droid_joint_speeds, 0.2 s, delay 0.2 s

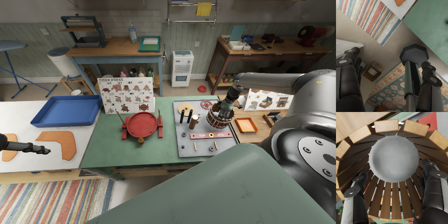R joints 88 76 -121 77 -57 7 -47, 439 -600 913, 1 0 -100, -77 64 -1, 122, tips 0 -66 148, 23 70 149, 0 74 147, -23 70 148. L joints -19 135 26 128 -74 28 -108, 407 382 1219, -6 19 -98, 24 -95 -20, 126, tips 0 76 145, 23 -74 147, 0 -74 147, -23 -74 147. Torso joints 873. Base. Head -24 52. Camera 139 -18 1593, 55 -26 -79, -41 -91 1

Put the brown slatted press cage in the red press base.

[0.02, 0.00, 0.01, 0.01, -0.02, -0.01, 0.00, 0.00, 0.000, -0.011, -0.009, 0.000, 0.006, -0.006, 0.000, 0.000, 0.000, 0.000, 0.008, -0.004, 0.00, 0.00, 0.00, 0.00, 0.00, 0.00, 0.00, 0.00, 0.000, 0.000, 0.000, 0.000, 0.000, 0.000, 0.000, 0.000, 0.000, 0.000, 0.000, 0.000, 0.000, 0.000, 0.000, 0.00, 0.00, 0.00]
